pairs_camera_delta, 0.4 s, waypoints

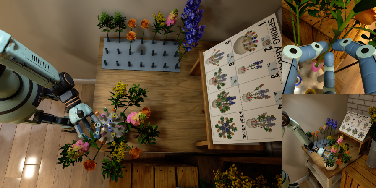R -183 175 726, 51 85 9, -85 49 18, 10, tips 0 -10 145, 12 6 146, -14 8 147. Base. Camera 955, 4 -32 -95

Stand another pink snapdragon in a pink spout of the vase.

position x=+1 y=+0 z=+10 grip=-10 thumb thumb_x=+0 thumb_y=+5 thumb_z=-3 index index_x=-2 index_y=-5 index_z=-2 middle middle_x=+0 middle_y=-3 middle_z=-1 | base forward=+0 left=+0 turn_left=+0.0
